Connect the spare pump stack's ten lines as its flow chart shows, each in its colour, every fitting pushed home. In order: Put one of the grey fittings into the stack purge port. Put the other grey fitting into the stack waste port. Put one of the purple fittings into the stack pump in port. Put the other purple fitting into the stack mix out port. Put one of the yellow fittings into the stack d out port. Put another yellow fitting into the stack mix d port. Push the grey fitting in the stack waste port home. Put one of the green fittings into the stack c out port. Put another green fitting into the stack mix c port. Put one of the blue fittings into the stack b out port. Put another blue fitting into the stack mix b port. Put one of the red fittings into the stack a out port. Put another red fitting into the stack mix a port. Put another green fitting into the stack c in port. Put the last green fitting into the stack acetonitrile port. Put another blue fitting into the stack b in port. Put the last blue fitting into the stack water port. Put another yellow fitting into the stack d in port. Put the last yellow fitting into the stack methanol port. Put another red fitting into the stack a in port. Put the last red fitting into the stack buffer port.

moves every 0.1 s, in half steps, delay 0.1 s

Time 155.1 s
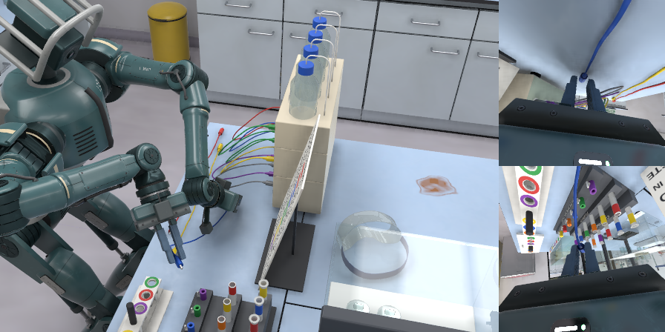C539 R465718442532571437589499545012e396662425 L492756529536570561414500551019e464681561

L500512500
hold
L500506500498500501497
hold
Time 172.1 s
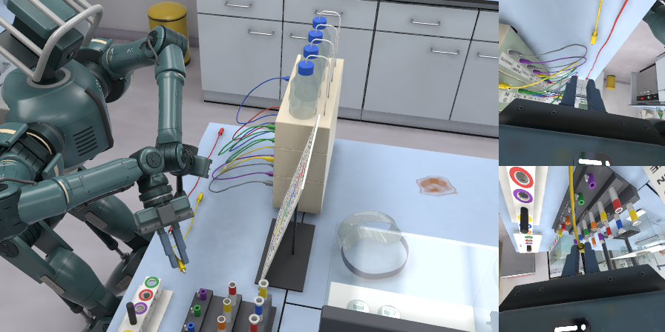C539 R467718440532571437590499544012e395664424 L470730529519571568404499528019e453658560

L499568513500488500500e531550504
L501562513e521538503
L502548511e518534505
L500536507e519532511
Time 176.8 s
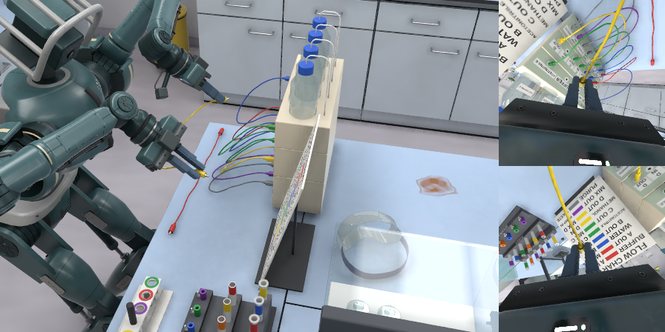C539 R477693486572569492545463581012e394654429 L486689551566575506457531585012e451640623

R532502605505492497500e568464566 L535496570492522495500
R532502605504490495500e567470571 L535496570492524495500
R533500607502490496500e564476573 L537496572492524495500
R531500608503492498500e561482577 L537496572492524495500
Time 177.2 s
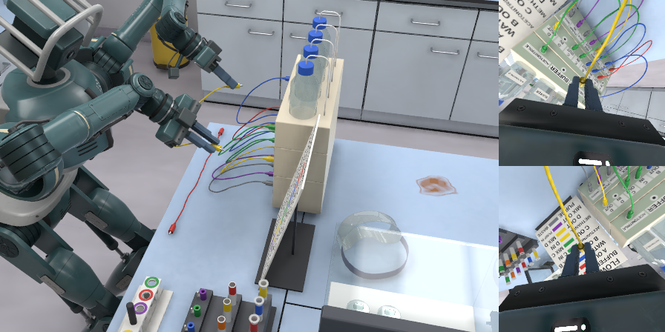C539 R485693509574568498539460583012e409645444 L494688567569572489474538589012e448653648

R530502606505492497500e555490579 L537496572494524494500
R532502601505492497500e550496575 L534498568494524494500
R534504597505492497500e548502574 L536498563492524495500
R536514579504492495500e541510559 L537504547493522497500
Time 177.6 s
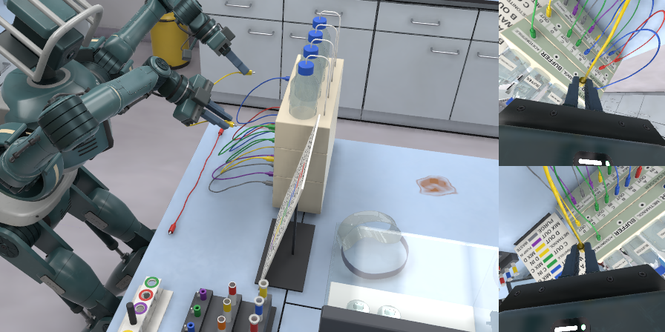C539 R492694533575566505533457584012e422643462 L502687582568568472493544590012e439670666

R540524558504490495500e536518541 L539510527495520496500
R543538530505490497500 L541516505497518495500
R545550511505492497500 L542522487495516496500
R546552497505492497500 L540524477495514496500
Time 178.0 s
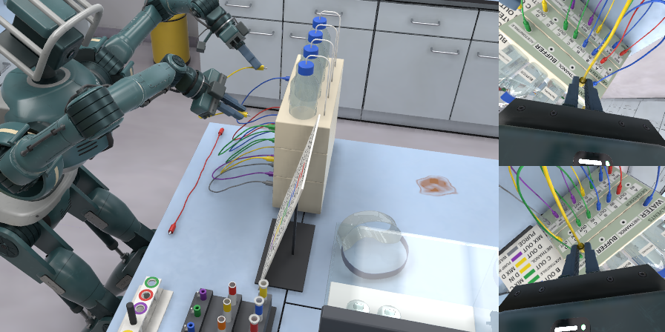C539 R500699546576564512526453584012e431647472 L511689589564564459509548587012e436679671

R541548493503492498500 L536524475496514498500
R532538494503494498500 L529518479496510498500
R523528495 L520512487498506497500
R512514497501498497500 L507506493499504498500
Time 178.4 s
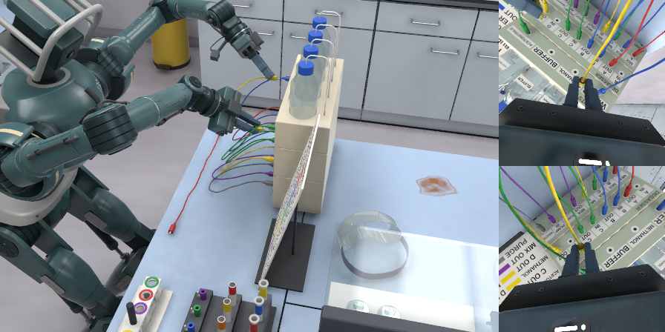C539 R509710546576562518521450584012e436655471 L519694584561561450518551584012e440679668

hold
R499500498500500500500 L500500500
hold
hold
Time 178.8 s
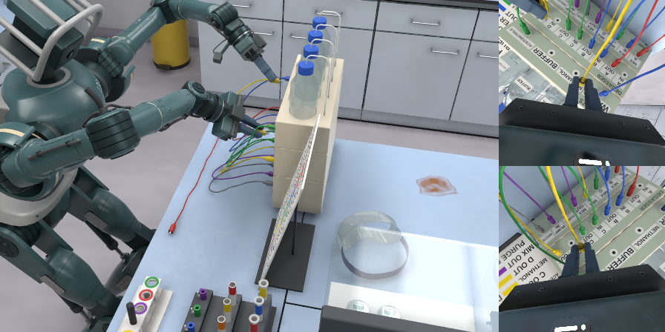C539 R511712545577561518520450584012e437656470 L520694583561561449520551584012e440679668

hold
R505514497 L503508486
R511528491 L508518471
R514538489 L511524465501502502500
R514540489500502500500 L511522469
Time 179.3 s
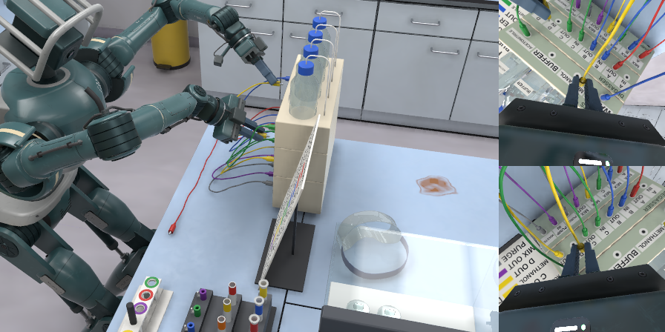C539 R512715544577562518520450584012e438658470 L521696580561561449520551584012e442678667

R512534490 L513514480502500499500
R513524491 L514506489
R513512494 L516500495
R514502496 L519498497
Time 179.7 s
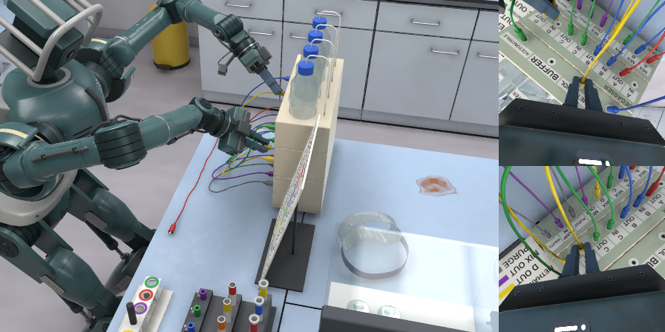C539 R515722542577562518521450584012e440663469 L524700575560562449520550584012e446677663

R516500495e499496506 L521500496
R518500495e500498504 L523498495e510490489
R520500494e502502503 L519498497
R523498492
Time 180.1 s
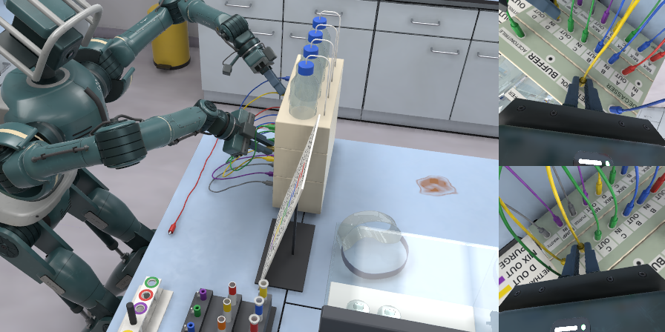C539 R517722541577562518521450584012e440663470 L527700575560562449520550584012e448675661

R523498495
hold
hold
R522498493 L521498496
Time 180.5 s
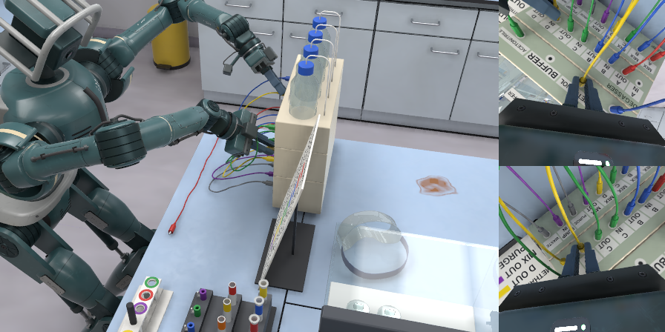C539 R518722541576563518521450584012e440663470 L527700575559562449520550584012e448675661

R526498493 L527498494
R532498491 L533498493
R532498491 L538498492
hold
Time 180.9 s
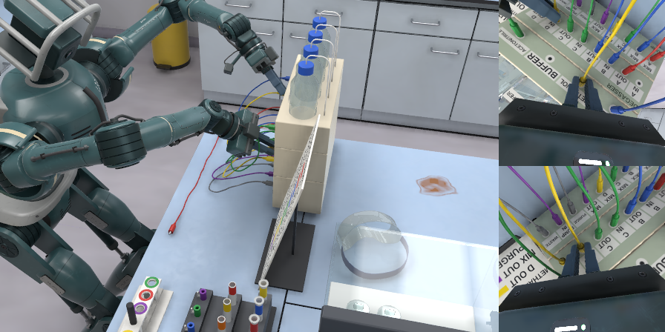C539 R519722541575563518521451584012e441663471 L527700574558564449520549585013e449675660

hold
R516498495 L521498496
R506498498500502496510 L509498499496496493510
R502498499500502496508 L504498500497498495507
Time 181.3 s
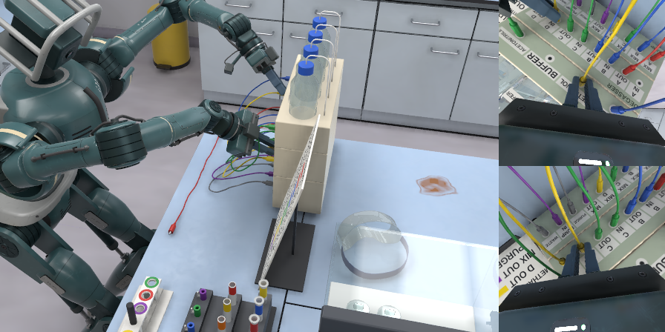C539 R519722541576563518521450584012e441663470 L527700574558564449520550585012e449675660

R502498499 L503498498
L497500499
R494498502 L497498502
R487492499 L491492508
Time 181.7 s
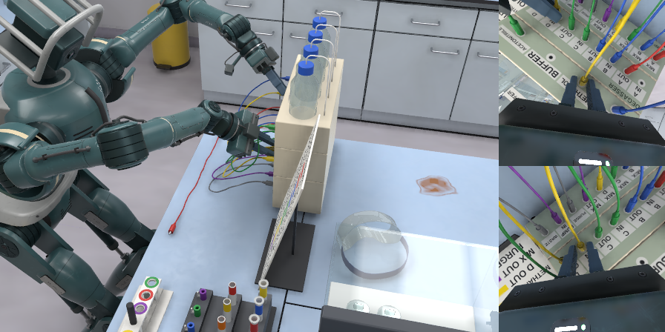C539 R520722540577562518521450584020e441663470 L528699574560562449520550584019e449675661

R478482495 L483482514
R466468491500502500500 L472472523502496499500
R456456488499506503500 L465466530503494501500
R447442489497514507500 L461464535504488502500
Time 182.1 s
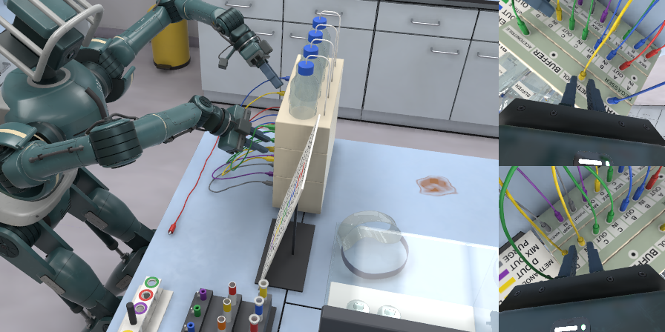C539 R513717539577562517522450584020e438660468 L523695578561562451519549585019e445676664

R443430489495520508500 L456466538505480504500
R440424488494526509500 L453470537508472505500e476484511
R438424488494532509500 L454476536512468507500
R429436493493532512500e461442535 L456486535512466507500
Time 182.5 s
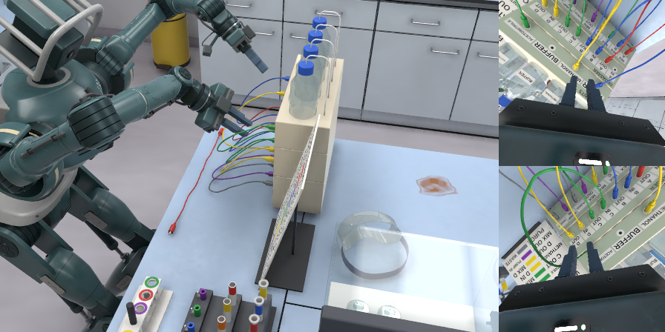C539 R501701537575566502538455581020e431648468 L513688587566566464502545589019e439675667

R421454496493532512500 L458498531512466507500
R406476498493532512500 L460508530512466507500
R397494499495532510500 L461516528512466507500
R397506499494530509500 L462522527513464509500
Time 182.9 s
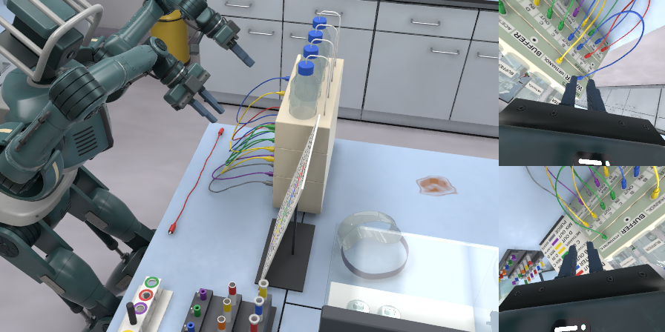C539 R482693536567572481560462571020e423637476 L504688594569572488477537590019e438671667

R401514497492530510500e475472542 L462526527513464509500
R416522487493532512500e482480538 L462526527512466507500
R433530477493534512500 L462524527512466507500
R455540463493534512500 L461524525512466507500e509474480
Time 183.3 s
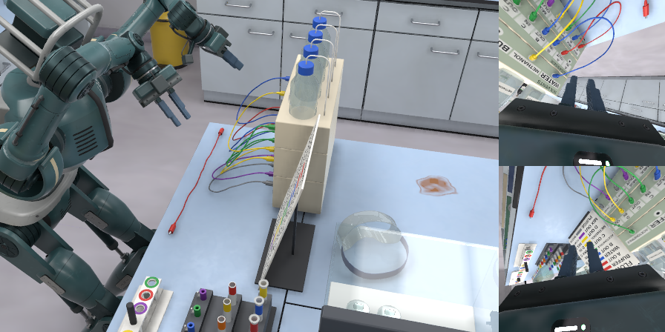C539 R461696534555575463577470556020e417631484 L495694600565575513451527583019e440667664

R469548451493536512500 L460526526513464509500e509472480
R477550446493536512500 L460524526512464507500
R482550445493534512500 L460524523512466507500
R482552445494534513500 L460526523510466508500e509474477
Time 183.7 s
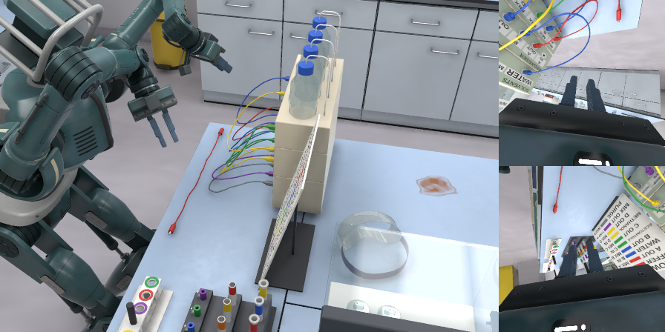C539 R455706523536576446592480534020e419633486 L486699606554576537429517569019e442662660

R480552446494536513500 L462528522510468508500e503468475
R482552450493536512500 L470536519512472507500e511478476
R484554453492534510500 L478548514509474506500e523494476
R492558462494530509500 L491564508506478506500e530506476
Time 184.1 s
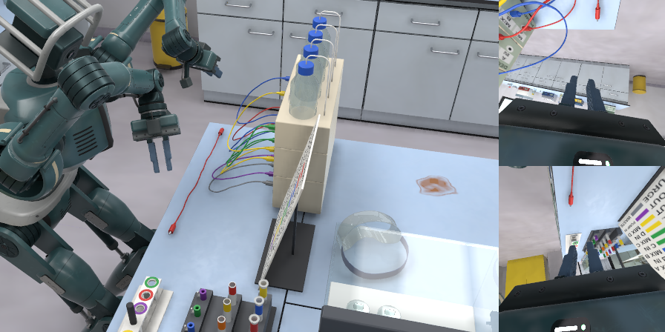C539 R450718511513575436599490509020e425637485 L479706610539574554415508551019e444656655

R499566472497526509500 L499576503505484504500e538514473
R505574482497524509500 L506580501504486502500e541518471
R508580490495522508500 L507584500504488502500
R511578495496520505500 L509586499504488502500
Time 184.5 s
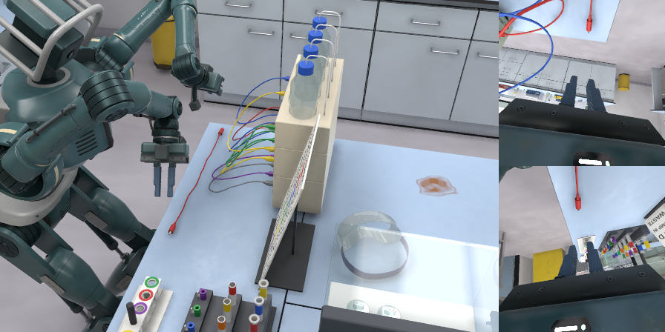C539 R450733506494573432599497488020e433645486 L479723611530573562408504540019e452659649

R512570497498516504500 L511584498504488502500
R509556496498512504500 L508580497502490503500
R506540498499510503500 L506572498502492503500
R503520501 L504556500503492501500
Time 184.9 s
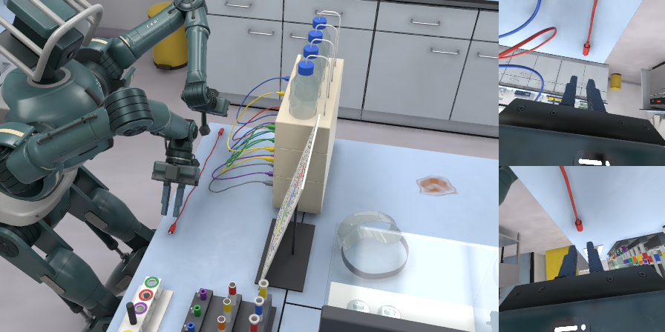C539 R452748505483571431597500477020e441657490 L481742611522571566405500532019e462666642

R502506499500500500500e504510495 L504538500
L502520499500498500500
R500498500
hold
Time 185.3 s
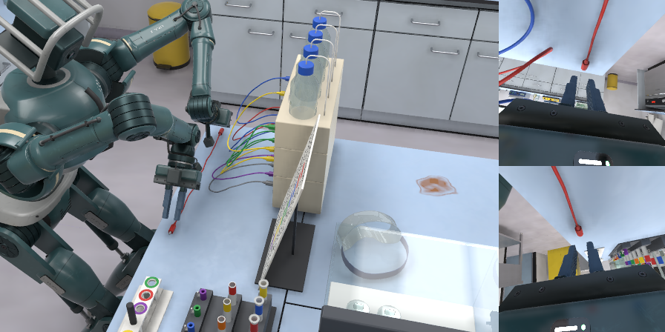C539 R453749505483571431597500476020e443660490 L481749611520570568404500528019e466671638

hold
L500500500
hold
R500508500 L500508500500498500500
R500522500500502500500e512522500 L500522500500496500500
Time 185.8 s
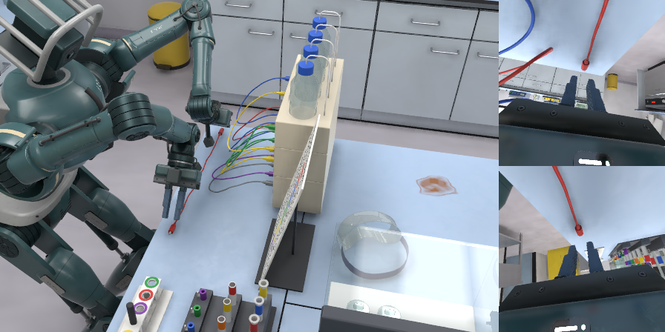C539 R453749505483571431597500476020e442660490 L481749611520571568404500528019e466671638

R503532501e518538491 L500532500498494501500
R502534499500502500500e515538490 L500532500
R500530500e511528498 L500528500500498500500
R500522500e507518503 L498522501
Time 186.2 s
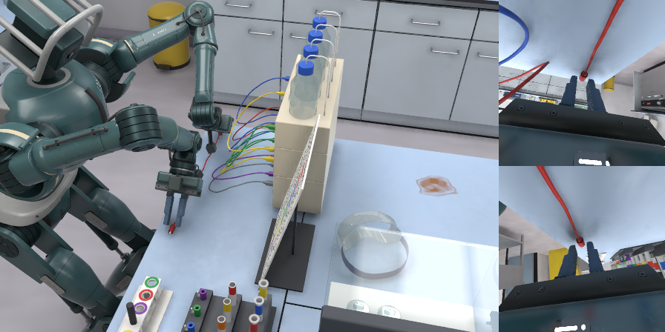C539 R453756505481570432597501474020e445666489 L481755611517571568403500525019e468674637

R500514500 L500516500
R500508500 L500508500
hold
hold
R500506500502500499496 L500506500498500501497
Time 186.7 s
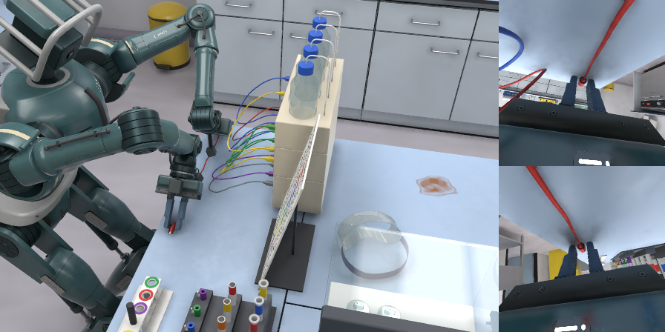C539 R453758505482570431597500474020e446669489 L481757611518570569403500525019e469676635

hold
R503506501502500499482 L500506500498500501483
hold
hold
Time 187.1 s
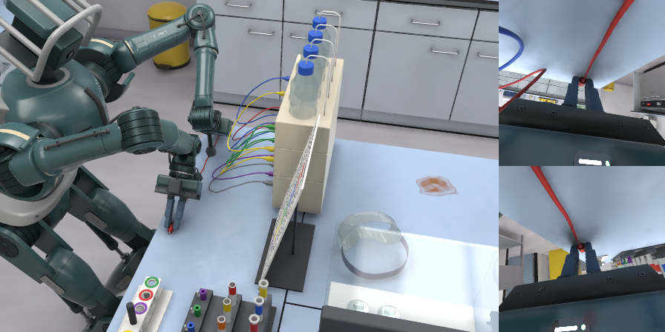C539 R452758505481570431597501474013e446669489 L481757611518570569403500525013e469676635

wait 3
R506492501 L501492497
R505478504 L501478497
R503454505 L501456497500502500500
R503438505499496498500 L501438494500504500500
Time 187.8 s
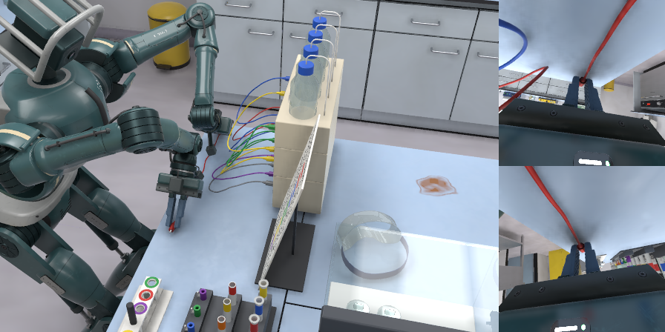C539 R453756505482571432597500474012e446667489 L481755610517571568403500525012e468675636

R509424506501488497500 L507424496497510499500
R515414509504482495500 L512418500495516496500
R522408512505476492500 L516414502492524495500
R528406513503472491500 L520410501491528494500
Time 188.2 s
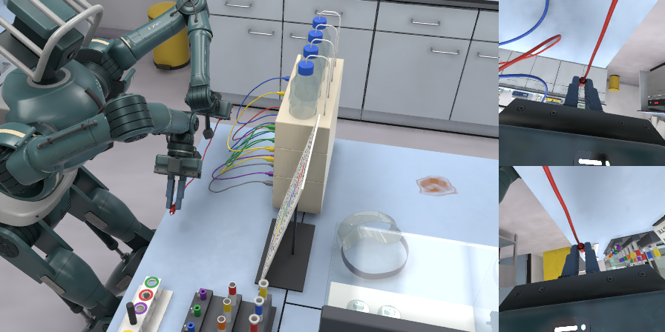C539 R455740507489572432598498482012e441657486 L483740610523572565405502532012e462667642

R531406516505468490500e459442488 L523412502491530494500
R531406516505466490500e456446483 L524412501491532494500
R532404517507466488500e457454480 L523410499488532493500
R532404517507468488500 L523410499488532493500
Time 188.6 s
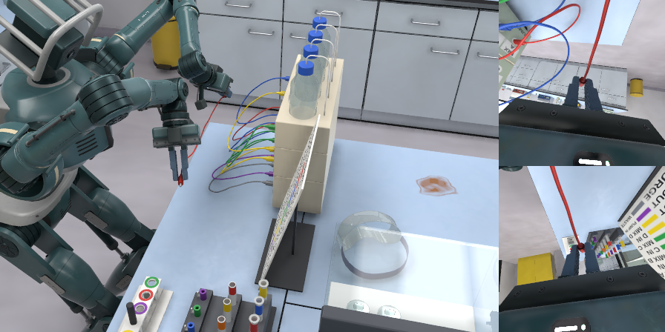C539 R462719510511575435599491506012e432644483 L487720610540575552416509553012e450663654

R532410520505468490500 L522416500490532492500
R533416522505466490500 L524424501491534494500
R534430528507466488500 L527438504491534494500
R537448536507466488500 L528456506490532492500
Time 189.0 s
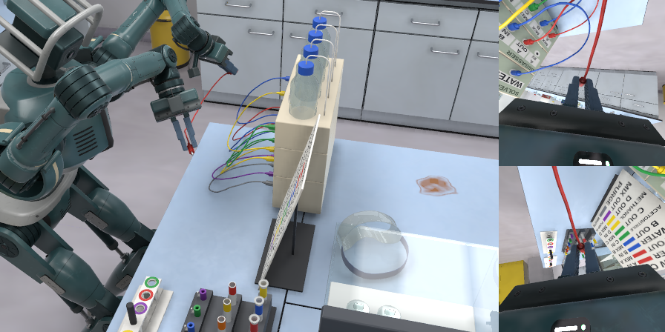C539 R469698515533576445593482530012e423637478 L493701610555577532432519571012e439665664

R540468543507466488500 L530476507488532493500
R542484547507468488500 L530492509490532495500
R543490548507466488500 L531500511491532494500
R543492553507466488500e507506503 L531502511490534492500
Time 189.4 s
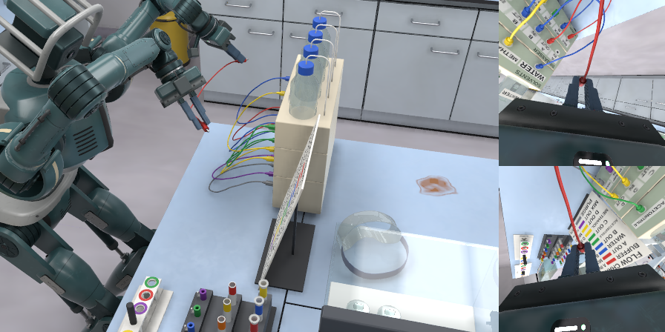C539 R478690524552575460581472551012e423637476 L499694611564576511453528584012e433675671

R541494552507466488500e508506505 L531502511488534493500
R539494553507466488500 L531502511488532493500
R539492553507466488500 L531502511490532495500
R541492552507466488500 L528504510490532495500
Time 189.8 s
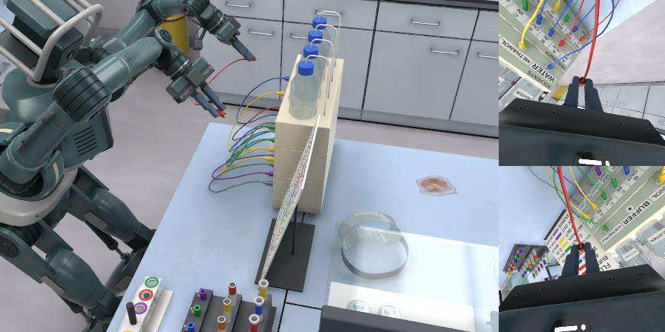C539 R487688535566572479562463569012e425639477 L506694614568572488477538590012e427686676

R541494550507468488500 L529508508490532492500
R541500545505470490500 L530514502491530494500
R542506535505474492500 L531526497492524495500
R542512525505478492500 L533538488492520495500
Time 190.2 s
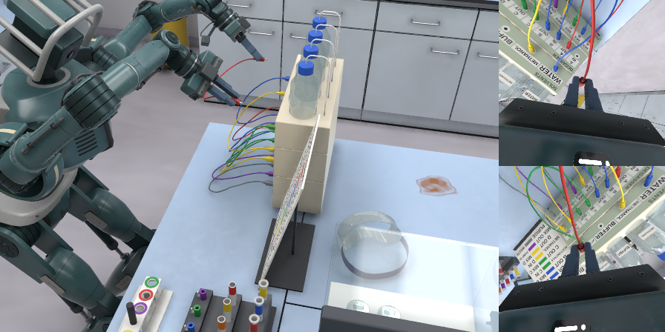C539 R496687546575566499541455580012e429643476 L512696615566567466500545589012e424692677

R543518515504482495500 L535548480495516496500
R543520508504486495500 L534556476496514498500
R544522505502488496500 L533556474496512498500
R539520506502490496500 L530550476496510498500
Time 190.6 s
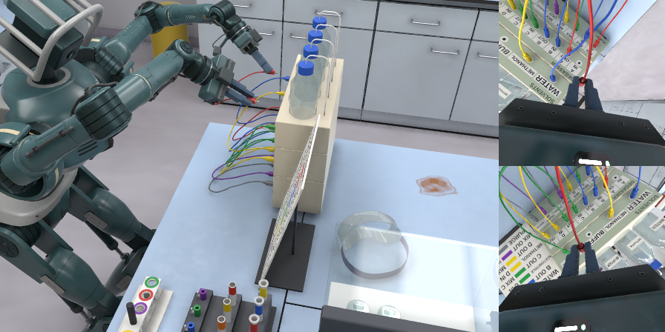C539 R506691550577563512527451583012e433649475 L520706612562564454513549586012e425692677

R529516505502492496500 L522540483498508497500
R521510503501494497500 L516528488499506498500
L507514493
hold
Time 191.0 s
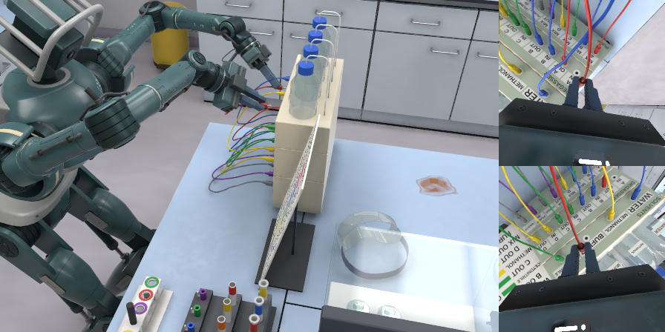C539 R513694551577561518520450584012e436653475 L526715607560562449519550584012e429690675

R500500500
hold
hold
R508512509 L504510488
R517522520 L508520476499502498500
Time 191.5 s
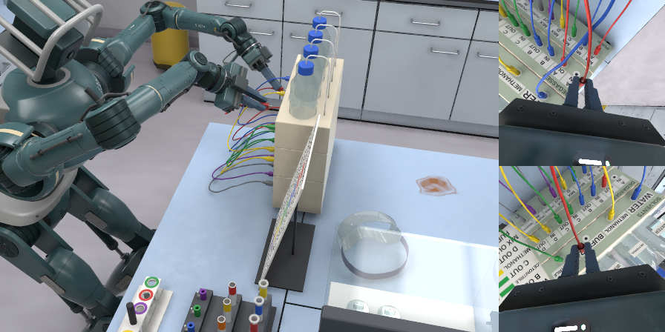C539 R513695551577561518520450584012e437653475 L526716607560562449520550584012e429690675

R524528523 L512524471
R523526521500498500500 L513522472
R519516511 L513514480
R518506503 L512504490
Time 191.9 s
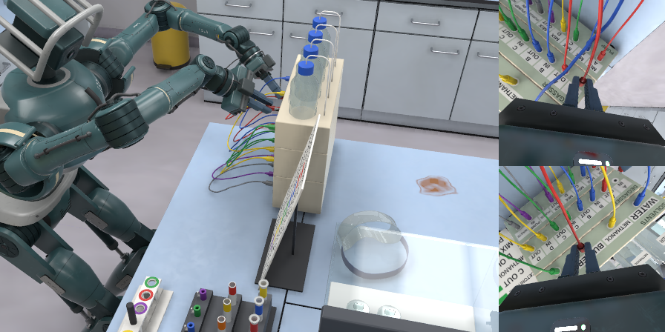C539 R518700556577561518520450584012e440657480 L528720601560561448521551584012e433687673

R518502498 L516500495
R518500495 L519498497
R520500494 L521498496
R522498493 L521498496
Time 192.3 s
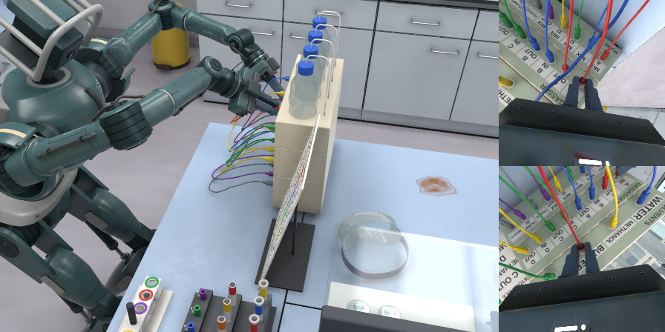C539 R521701556577561519519450584012e441659481 L531721600560561448521551584012e437686671

R520498494 L521498496
L518498498
R518498495501502497500 L518498498500498496500
hold
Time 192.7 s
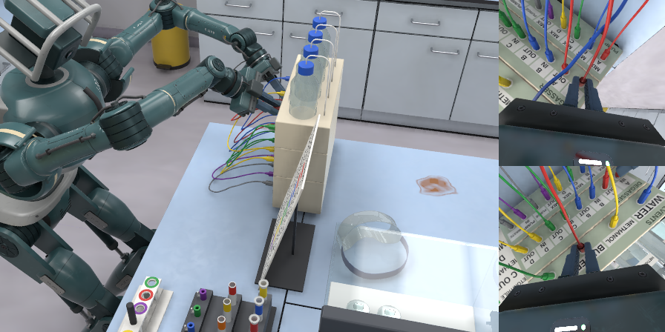C539 R522701556576562519520450584012e442660481 L532721599559562448520550584012e438685670

hold
hold
R523498495 L522498498
R528498492 L527498497
R531498492 L530498495
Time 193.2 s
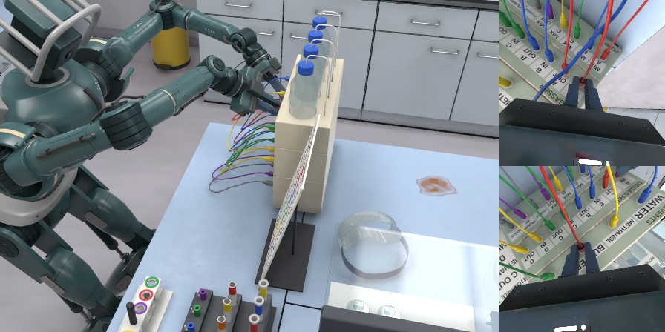C539 R522701556576563518521450584012e442660482 L532721599559563448520550584012e439685670

R531498492 L528496496
L530496495
hold
hold
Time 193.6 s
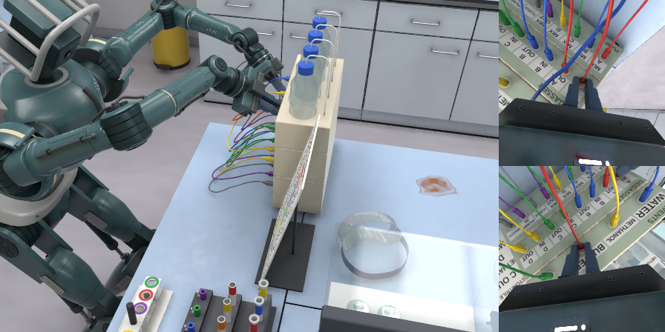C539 R523701555575563518521451585012e442661482 L533721599558563449520550584012e440684669

R518498495 L518498498
R508500497501502494510 L507498500497498492510
R504500500501502494507 L504498500498498494507
R499502503501500497500 L502500499
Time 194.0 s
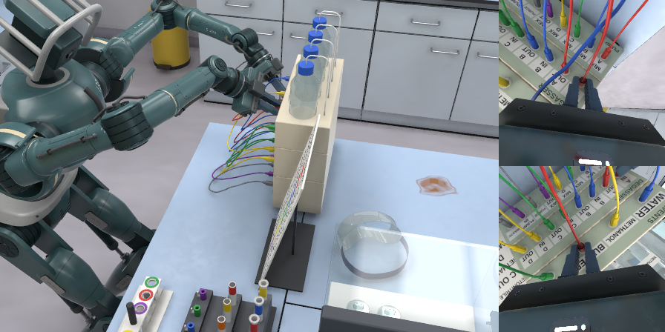C539 R524701555576562518520450584016e442660482 L533721599559562448521550584014e439685670

R496500500 L496500500
R496498500 L495498503
R489492498e493486497 L491492508
R481484496 L484482515
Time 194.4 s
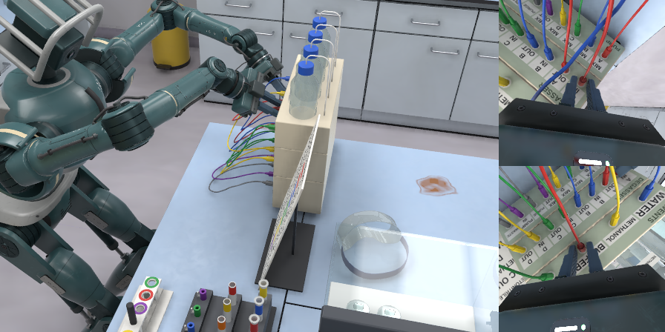C539 R523701555577561518520450584019e442660481 L533721599560561449521550584019e438685670

R469476492 L473470525
R457472489 L464462533
R447468484 L455454541
R439468482 L451450546
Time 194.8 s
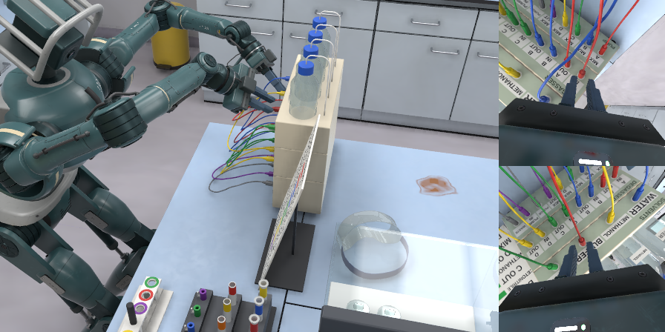C539 R517696554577561518520450584019e438655478 L528715604560561449521550584019e432688674

R432472479 L450446551
R427476475 L447444555
R423476473 L446442556
R425478472 L447442555
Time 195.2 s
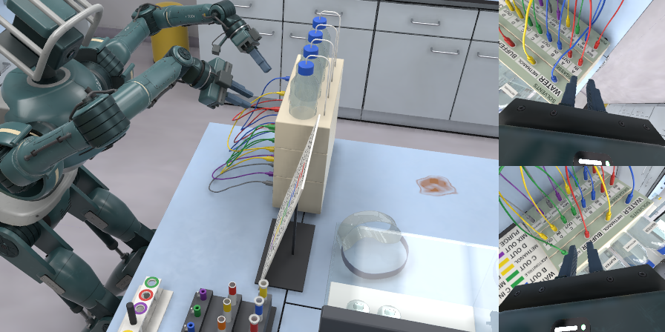C539 R502690549577561518520449584019e431649469 L516703616560561449521550584019e421695678

R425480472e456474464 L449444554
R423480473 L449444557499498503500
R427480475 L451446553e488520500
R437482479 L456452547e499518498
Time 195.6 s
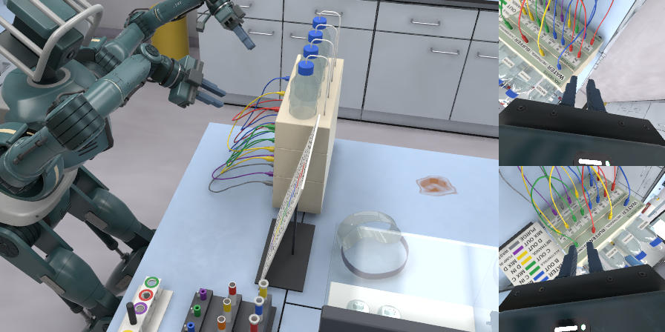C539 R485685543577561518520449584019e422643461 L505690628560561449521550584019e414701679

R453486483 L467464538e496510500
R465490487 L477472527
R481494493 L487484513
hold
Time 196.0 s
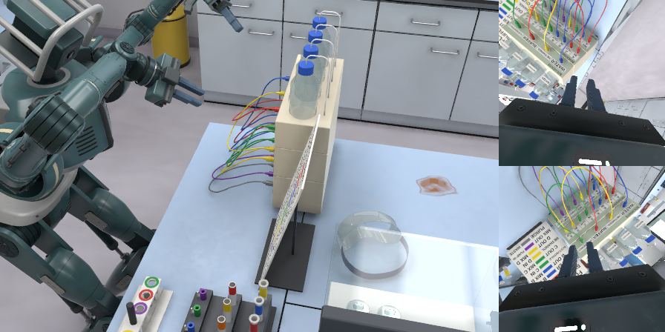C539 R473681539577561518520449584019e415641456 L497682636560561449520550584019e414703679

hold
hold
hold
hold
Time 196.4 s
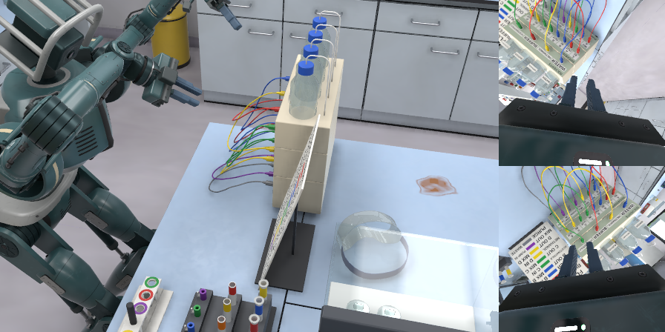C539 R473681539577561518520450584019e415641455 L496681637560561449520550584019e414703679

hold
hold
hold
hold
